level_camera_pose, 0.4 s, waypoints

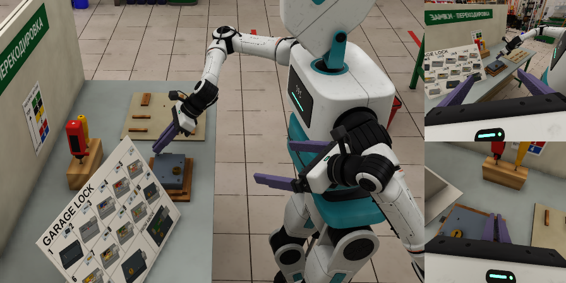R -183 968 1280, -63 76 -12, -18 0 98, 8. L 155 724 903, -64 41 65, 67 -13 74, 128. Base. Camera 1043, 0 59 81, 100 0 0
R454742570437576488482500598008 L539681476436541565567487574128 B500500500

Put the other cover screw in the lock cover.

R454742570437576488482500598000
